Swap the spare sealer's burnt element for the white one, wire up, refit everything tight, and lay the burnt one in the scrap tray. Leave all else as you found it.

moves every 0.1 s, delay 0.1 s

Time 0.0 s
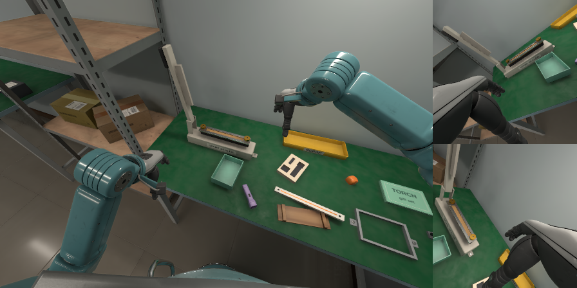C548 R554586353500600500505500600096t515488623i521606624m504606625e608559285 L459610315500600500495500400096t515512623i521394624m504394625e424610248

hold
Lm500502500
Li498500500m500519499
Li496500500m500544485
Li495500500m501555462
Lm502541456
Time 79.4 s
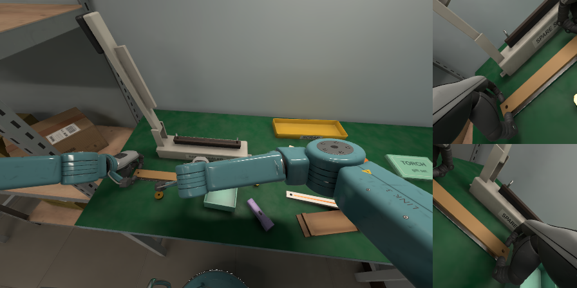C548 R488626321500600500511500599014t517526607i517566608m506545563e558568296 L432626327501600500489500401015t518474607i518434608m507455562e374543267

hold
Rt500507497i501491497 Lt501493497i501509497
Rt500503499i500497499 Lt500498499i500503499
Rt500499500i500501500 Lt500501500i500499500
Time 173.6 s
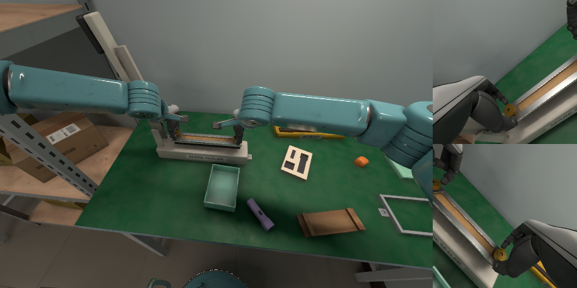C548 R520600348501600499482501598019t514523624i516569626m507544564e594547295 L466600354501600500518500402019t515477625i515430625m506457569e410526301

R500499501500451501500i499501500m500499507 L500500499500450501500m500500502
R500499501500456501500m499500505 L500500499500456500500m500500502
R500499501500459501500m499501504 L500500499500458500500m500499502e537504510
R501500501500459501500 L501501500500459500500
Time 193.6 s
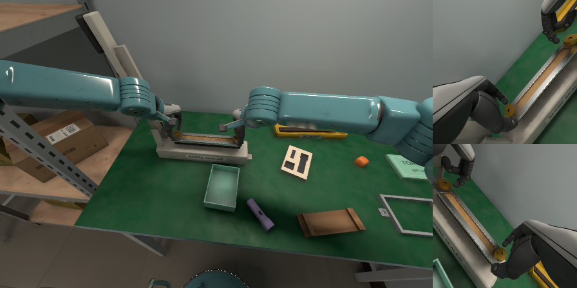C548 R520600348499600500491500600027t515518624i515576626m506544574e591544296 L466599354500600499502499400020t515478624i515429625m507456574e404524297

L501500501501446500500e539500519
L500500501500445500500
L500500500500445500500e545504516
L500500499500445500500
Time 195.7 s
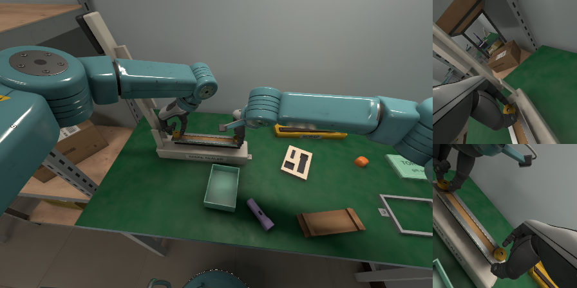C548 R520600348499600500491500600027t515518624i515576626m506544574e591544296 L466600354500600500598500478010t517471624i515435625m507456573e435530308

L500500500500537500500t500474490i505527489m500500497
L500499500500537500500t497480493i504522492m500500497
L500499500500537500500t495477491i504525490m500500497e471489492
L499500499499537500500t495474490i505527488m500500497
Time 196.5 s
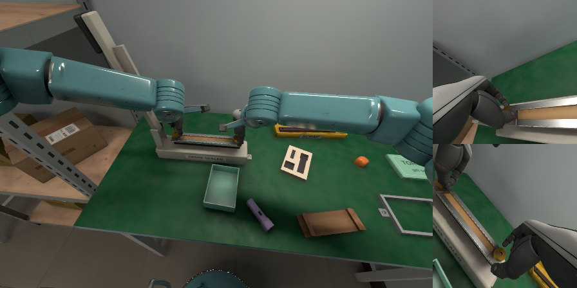C548 R520600348499600500491500600027t515518624i515576626m506544574e590544296 L468599354500600501526501403000t523458620i517443623m507456566e411523300

L492501496499536501500t497479490i505527486m500500497e471498485
L492503496499536500500t496486493m500499498
L492503496499536501500t496488494
L493505496498535501500i505525487
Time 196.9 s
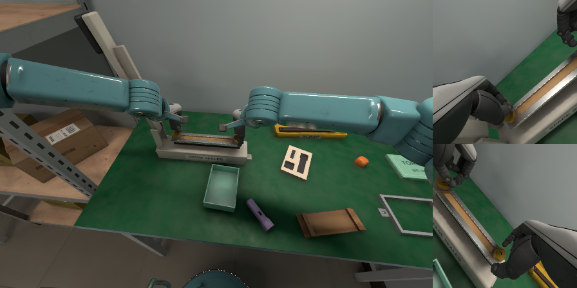C548 R520600348499600500491500600027t515518624i515576626m506544574e590544296 L467598354500600501478501402000t522450618i516445623m507455563e401523295

L495505497498533501500t497489494e486506492
L496505497499521500500
L496506497
hold
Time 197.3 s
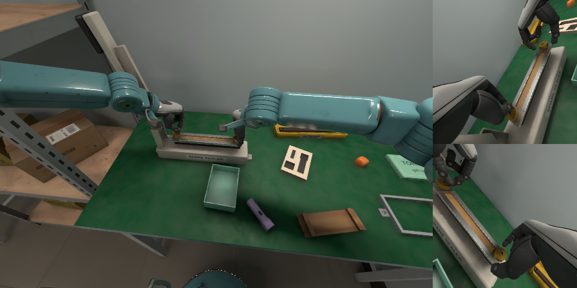C548 R520600348499600500491500600027t515518624i515576626m506544574e591544296 L467598354501600502443502418000t522450618i516445623m507455563e398524293

L497506497498499501500
Li505525487m500500499
Lt496497497i503518492m500499497
L500500500500500500500t495504501i502510497
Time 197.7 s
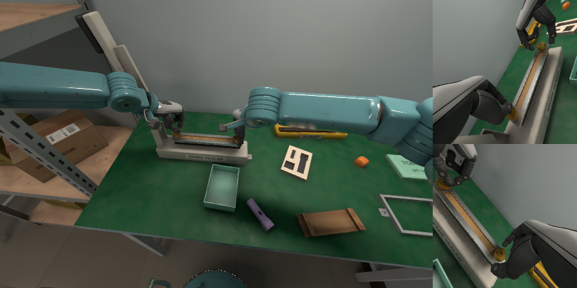C548 R520600348499600500491500600027t515518624i515576626m506544574e591544296 L466598355500600502442502418000t523452618i522445624m507454561e398524293

L501500499t494511503i498503500m500499497
Lt493515504i493494502m500499499
Lm500501503
Lm500502505
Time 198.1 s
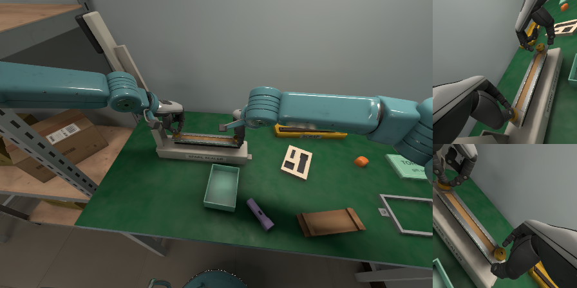C548 R520600348499600500491500600027t515518624i515576626m506544574e591544296 L467597354501600502441502419001t517464621i516441625m507454561e398524293

Lt498503502i500500501m500501502
Lt498506502i500498500m499500502
Lt498511503i500492500m499500505
Lt498514502i499488500m499501510
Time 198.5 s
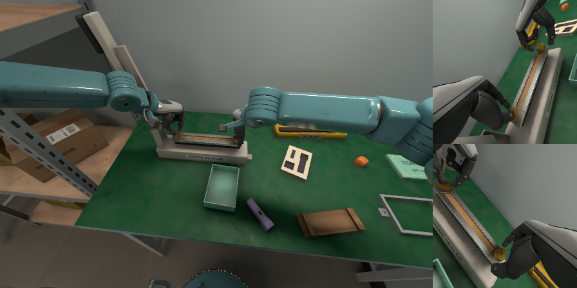C548 R520600348499600500491500600027t515518624i515576626m506544574e591544296 L467597354500600502442502419003t517465622i516438626m506455565e398524293

Lt498514502
Lt498514502
Lm500500502
Lt500503501m500500502
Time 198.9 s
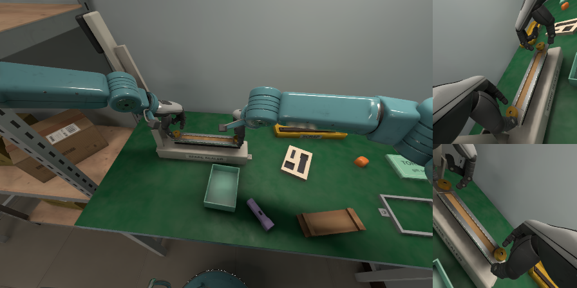C548 R520600348499600500491500600027t515518624i515576626m506544574e591544296 L467598354500600502442502419023t515480624i515428626m506456573e398524293

L500501500t500498500
L498503498498498500500
L498505498497496500500
L498503499498493500500
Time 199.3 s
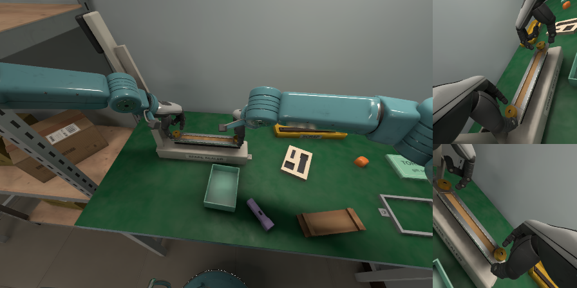C548 R520600348499600500491500600027t515518624i515576626m506544574e591544296 L466599354500600499445499416021t515478624i515428626m506456574e398525293

L500501499500488501500t500499500
L500500499500478501500
L500500500500468500500
L500501501500457500500e521499513
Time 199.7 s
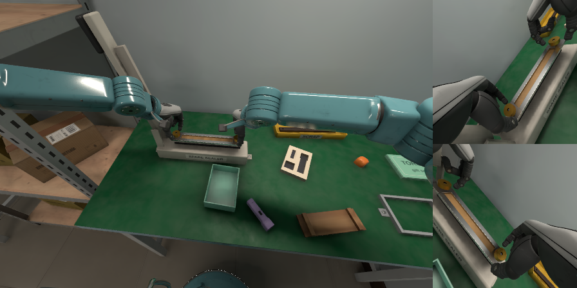C548 R520600348499600500491500600027t515518624i515576626m506544574e591544296 L466599353500600499472499404020t515478624i515428626m506456574e400525295

L501500501500448500500
L501499500501445500500
L500500500501445500500e542503519
L500501500500444500500
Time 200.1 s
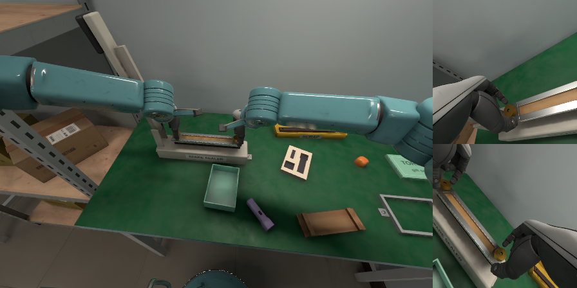C548 R520600348499600500491500600027t515518624i515576626m506544574e591544296 L466600354501600500547499412020t515478624i515428626m506456574e414526302

L501500500499444501500
L501501499499445501500e545513512
L500501499500445500500
L500500499500445500500
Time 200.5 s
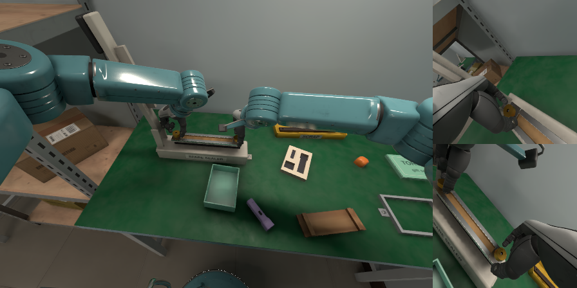C548 R520600348499600500491500600027t515518624i515576626m506544574e591544296 L466599354501600500599499484020t515478624i515428626m506456574e432531308

L500500499500452500500e534513503
L501500499500472501500
L500500500
hold
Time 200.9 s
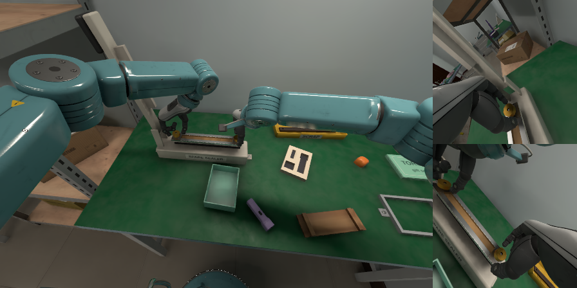C548 R520600348499600500491500600027t515518624i515576626m506544574e591544296 L466599353500600500598500519020t515478624i515428626m506456574e442535308

hold
L500500501t500496500i500507500
L500500501500502500500t500495500i500508500
L500500501500503500500i500508499
L499500500500505500500t500496500i500506499
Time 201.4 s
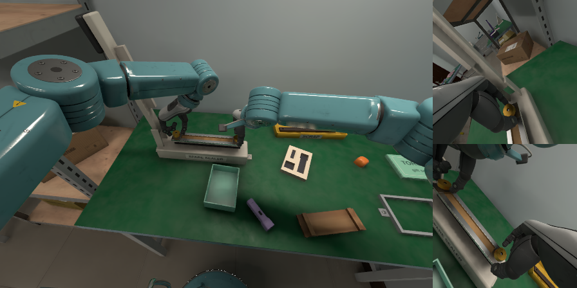C548 R520600348499600500491500600027t515518624i515576626m506544574e591544296 L466600354500600500599500517014t515474624i515433626m506456574e442535308

L500500500500511500500t500496500i500503499
L500500500500518500500t500495499i501509498
L500500500500526500500t502482494i504521493m500500497
L500500501500533500500t502471488i506533486
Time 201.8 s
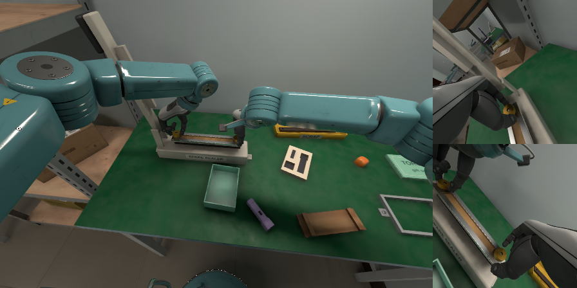C548 R520600348499600500491500600027t515518624i515576626m506544574e591544296 L466600354500600500600500497012t516472625i515435626m506456574e437533308

L500500500500536500500t501470488m500500497
L500499499500536499500t498476491i504526489m500500497e473487495
L500499499499537499500t496474490i505529487m500500497
L500500499499536500500t494471488i506532485m500500497
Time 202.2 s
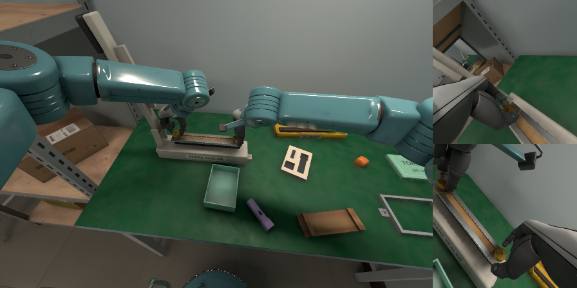C548 R520600348499600500491500600027t515518624i515576626m506544574e591544296 L466600354501600501585500447008t522470624i516438625m506456570e426528306

L499499497500527500500t494471487i505532484m500500497
L499499497500517500500m500500497
L499500497499513500500m500500497
L497500497499512500500t492473488m500500497e490495496
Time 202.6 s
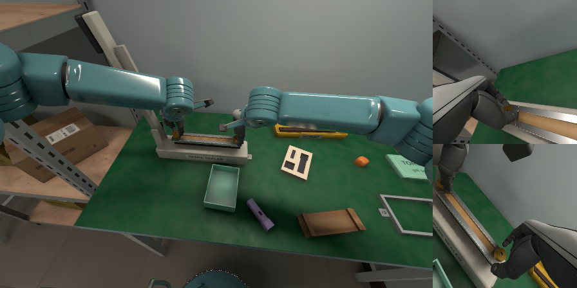C548 R520600348499600500491500600027t515518624i515576626m506544574e590544296 L467600354500600500559500419003t522466623i516440625m506456566e418527304

L496499496499511500500
L496499496499513500500t492475489m500499498
L496499496499521500500
L495499496500529500500
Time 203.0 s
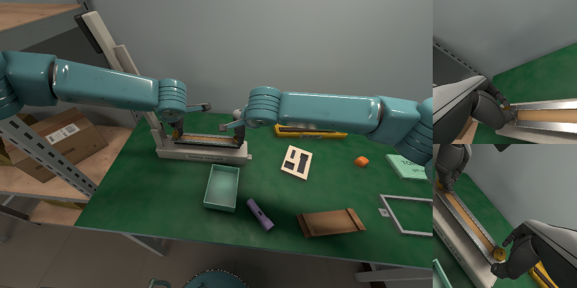C548 R520600348499600500491500600027t515518624i515576626m506544574e590544296 L467600354501600500543500410002t523465622i516440625m506455564e413526302

L492500496500524501500t498477489
L491500497499516501500
L490502497499512501500t497486493i504524487e487498493
L491502496499511500500t497488495i505527486e488496493
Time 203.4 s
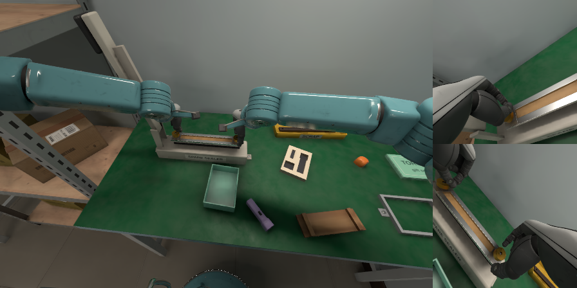C548 R520600348499600500491500600027t515518624i515576626m506544574e590544296 L468599354501600500510500401000t523451617i517446623m506455563e406525298

L491502496499510501500e489500494
L492504496498512501500i505527486e489501494
L493506496498520501500t497488494i506528485e486502492
L493506496498523501500e487500492
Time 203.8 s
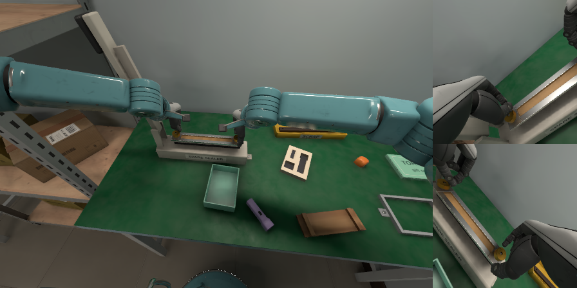C548 R520600348499600500491500600027t515518624i515576626m506544574e590544296 L467598354501600501490501401000t522450618i517446624m506455563e402525296

Li506528485e492500495
L494507497498503501500
hold
Lt496492496i505524488m500499498
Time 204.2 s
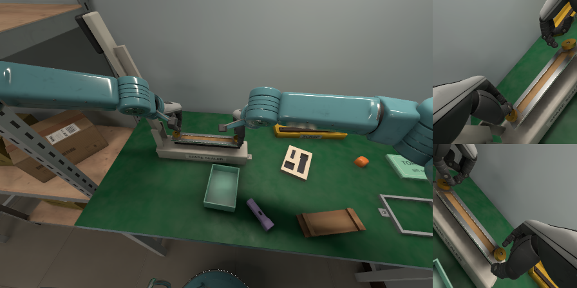C548 R520600348499600500491500600027t515518624i515576626m506544574e590544296 L467598354501600501472501404000t522450618i516446624m506455563e400524295

L499500500500500500500t496499499i503517493m500499497
Lt495507502i502509497
Lt494514503i500501500m500499498
Lt494515504i499497501m500500501
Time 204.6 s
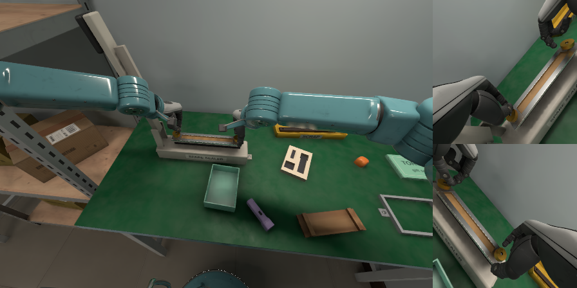C548 R520600348499600500491500600027t515518624i515576626m506544574e591544296 L468598354501600502470502405000t521454619i517446624m506454560e401524295

Lm500501504
Lt499497499i501507497m500502506
Lt500492498i502510496
Lt499499500i500501499m500501505
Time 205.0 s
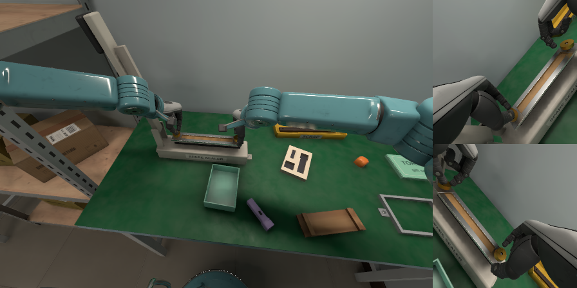C548 R520600348499600500491500600027t515518624i515576626m506544574e591544296 L467597354501600501471502404000t517463621i516445625m506455565e400524295

Lt499512503i499489501m500499504
Lt499518504i498482502m500501506
Lt499519503m500501505
Lt499516502m500501504
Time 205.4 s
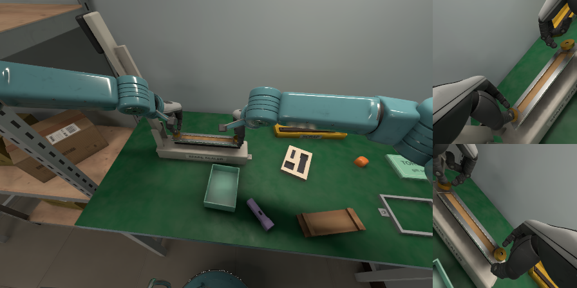C548 R520600348499600500491500600027t515518624i515576626m506544574e591544296 L467597355501600501471502404008t516468623i515434626m506456571e400524295

hold
Lt500502501m500500502
Lt500498500m500500501
Lt500496500
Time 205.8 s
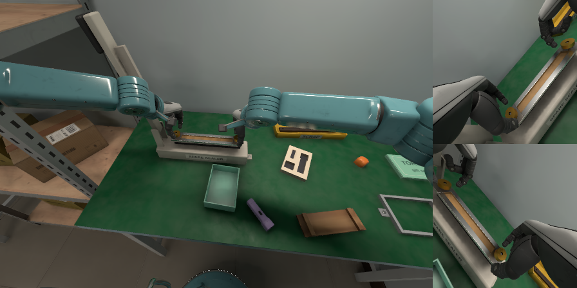C548 R520600348499600500491500600027t515518624i515576626m506544574e591544296 L467598354501600501471501404023t515481625i515429626m506457574e401524295

L500501500
L498504498499498500500
L497505498498496501500
L498503499499493501500
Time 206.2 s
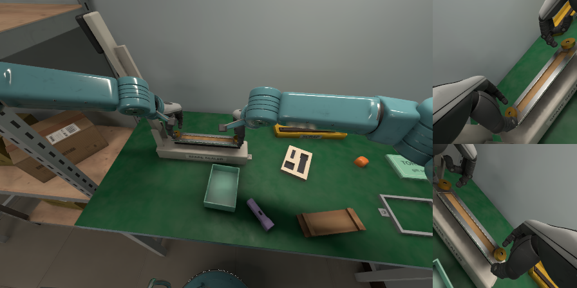C548 R520600348499600500491500600027t515518624i515576626m506544574e591544296 L466599354500600500474500403020t515477624i515429626m506457574e401525295

L500501500500487500500
L501500500500477500500
L500500500500466500500e522497512
L500500500500454500500
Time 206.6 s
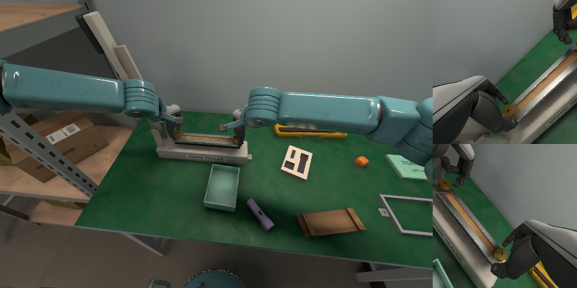C548 R520600348499600500491500600027t515518624i515576626m506544574e591544296 L466599354500600499499499400020t515477624i515429626m506457574e406525298

L500500500500447501500
L501500500500444501500e546506518
L500500500500443500500
L500500500500442500500e546512512
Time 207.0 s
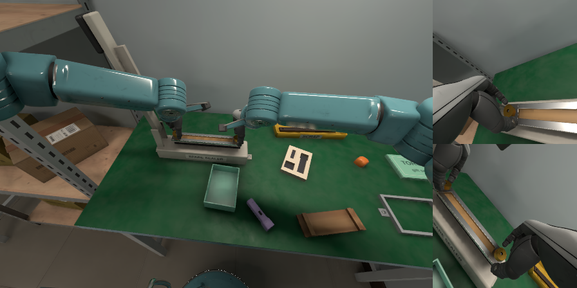C548 R520600348499600500491500600027t515518624i515576626m506544574e591544296 L466599354501600500576499435020t515477624i515428626m506457574e423528306

L500500500500443501500
L501500500500443501500
L501501499500452500500
L500500499500474500500
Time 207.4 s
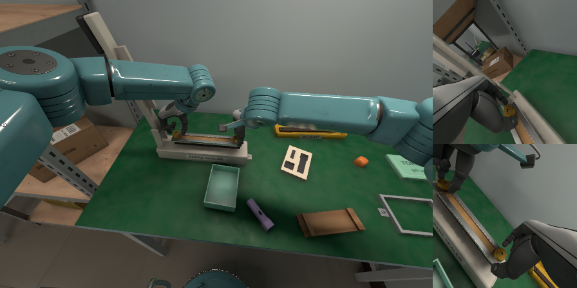C548 R520600348499600500491500600027t515518624i515576626m506544574e591544296 L467600354501600500600499509020t515477624i515428626m506457574e440535308

L499500500500492500500
hold
hold
L500500500500501501500t500496500i500507500
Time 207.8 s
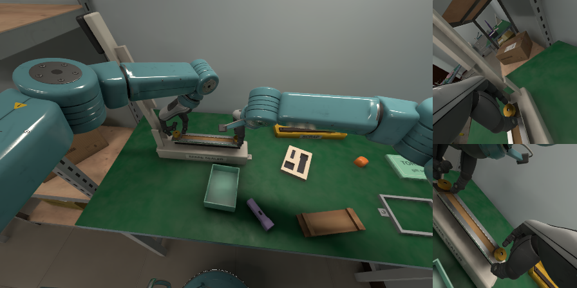C548 R520600348499600500491500600027t515518624i515576626m506544574e591544296 L467600354501600500599499517020t515477624i515428626m506457574e442536308

L499500500500502501500t500495500
L499501500500503500500i500508500
L500501500500506500500t500496500i500503499
L500500500500511500500t500496500e493492500
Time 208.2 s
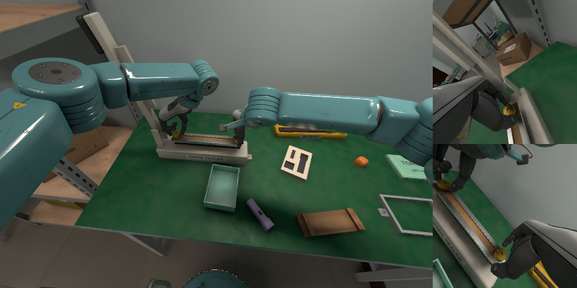C548 R520600348499600500491500600027t515518624i515576626m506544574e591544296 L466600354500600500599500512012t515473625i515434626m506457574e441536308

L500500500500517500500t500494498i502512497
L500500501500526500500t501482494i504525492m500500497
L500500501500533500500t502470488i506535485
L501500500500536499500i506533485m500500497
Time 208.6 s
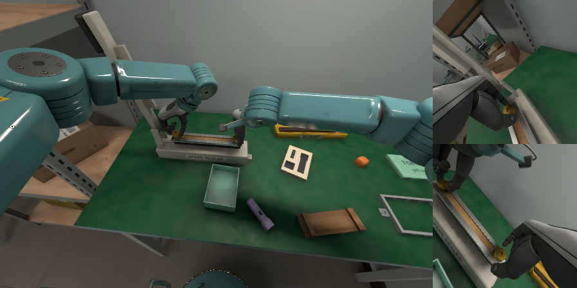C548 R520599348499600500491500600027t515518624i515576626m506544574e591544296 L466599354500600500597500476009t518471624i515437626m507457572e434531308

L501499499500536499500t500469487i507533484m500500497e474487495
L501499499500536500500t497468486i506534483m500500497
L500500497499536500500t496470487m500500497
L499500496499536500500t494473488m500500497
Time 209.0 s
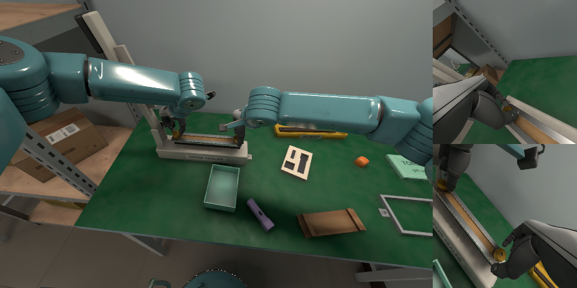C548 R520600348499600500491500600027t515518624i515576626m506544574e591544296 L467600354500600501576500435003t523466623i516439625m507456569e423527305

L497501494499536500500t496479490m500500497e468494489
L498501492499537500500t495488494i505529485m500500497e470493488
L498501493499537500500
L500502493499536500500i506530484m500500497
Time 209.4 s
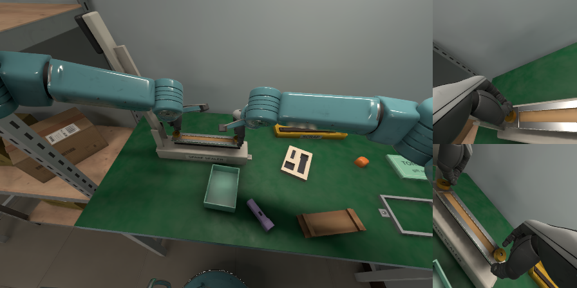C548 R520600348499600500491500600027t515518624i515576626m506544574e591544296 L466599355500600501526501403000t523449617i517444624m507456565e410525300

L501503493499536500500t496489495i506531484m500499498
L501503493498537500500e479500488
L501504494498537500500t496493497i505527487e481498488
L499507495498536500500i505525488e485499490
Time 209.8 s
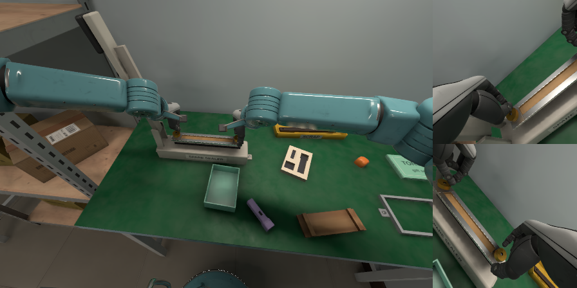C548 R520600348499600500491500600027t515518624i515576626m506544574e591544296 L466598355500600501479501402000t523450618i516446624m507455563e401524295

L500507495498529500500t496491495i505526487
L500507495498515500500t496489495i506527486m500500501
Lt496489494i506528485
Lt496488494
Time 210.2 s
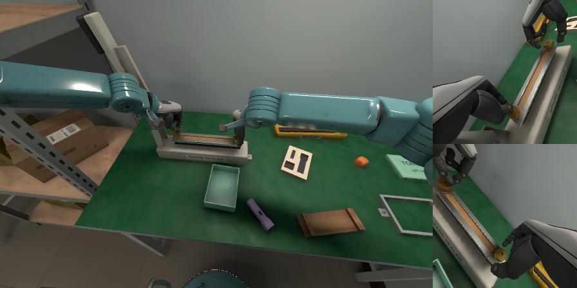C548 R520600348499600500491500600027t515518624i515576626m506544574e591544296 L466598355500600502449501414000t523451619i516446625m507455564e398524293

L500500499500500500500t496491496i505525488m500499498
Lt495499499i503517493
Lt494506502i501509497m500499497
L500500499t494513503i500501500m500499497
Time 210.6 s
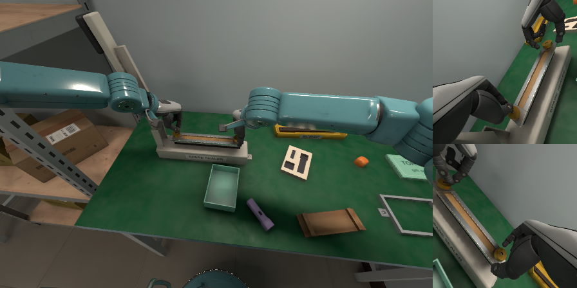C548 R520600348499600500491500600027t515518624i515576626m506544574e591544296 L466598355500600502448502415000t522453619i516447625m507454562e398524293

Lt494513503i500500501m500500501
Lm500501504
Lt499495498i502509496m500502506
Lt500488496i502514493
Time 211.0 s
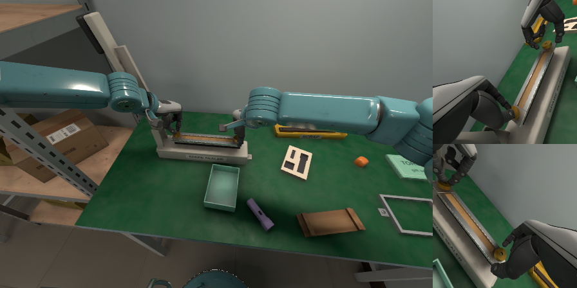C548 R520600348499600500491500600027t515518624i515576626m506544574e591544296 L466598355500600502448502415000t517463622i516447626m507455564e398524293

Lt500495499i501506497m500501504
Lt499511503i499491501m499501505
Lt498519503i498482501m499500505
Lt499518503i499480501m500499504
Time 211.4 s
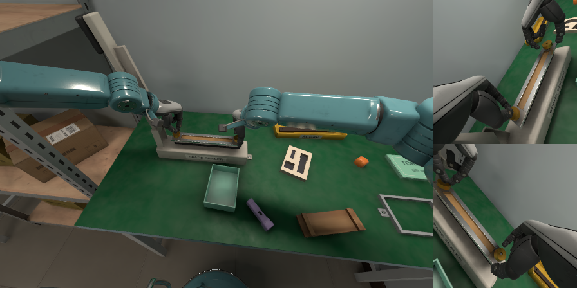C548 R520600348499600500491500600027t515518624i515576626m506544574e591544296 L466598355500600502448502414000t516462622i516444625m506457570e398524293

Lt499516502i499486500m500500502
Lt500508501i500495500m500500502
Lt500501500
L500501500i500501500m500500502
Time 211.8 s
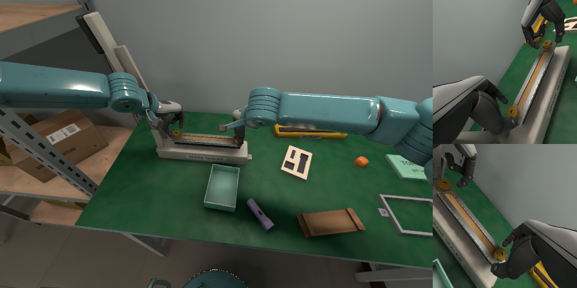C548 R520600348499600500491500600027t515518624i515576626m506544574e591544296 L466598355500600502448501414023t515480624i515427626m506456573e398524293

L501504499499499500500t500498500
L502507498498497500500
L502505498498493500500
L501502499499488500500
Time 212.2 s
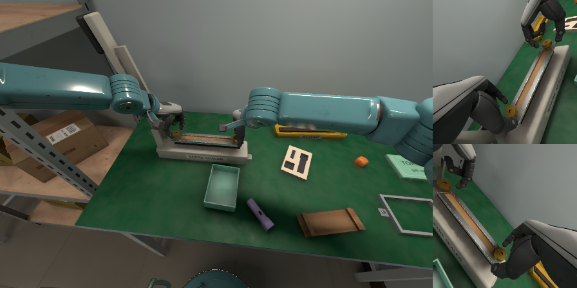C548 R520600348499600500491500600027t515518624i515576626m506544574e591544296 L466600354500600500451500413021t515478624i515428626m506456574e399525294

L500500500500479500500
L500500500500469500500
L500500500500457500500e524499514
L501500500500453500500
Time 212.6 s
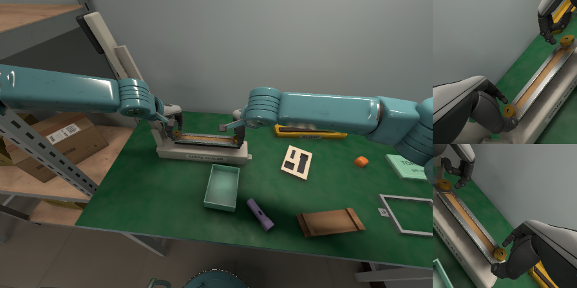C548 R520600348499600500491500600027t515518624i515576626m506544574e591544296 L467600354501600499495499400021t515478624i515428626m506456574e404526297

L500499500501469501500
R500501500 L500500500
L499500500500498500500
hold
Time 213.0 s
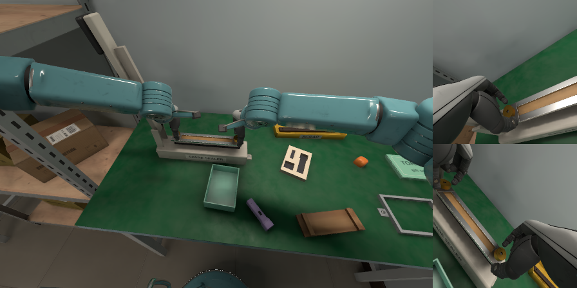C548 R520600348499600500491500600027t515518624i515576626m506544574e591545296 L467600354500600500523500403020t515478624i515428626m506456574e410526300

hold
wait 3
L500501500
hold
hold
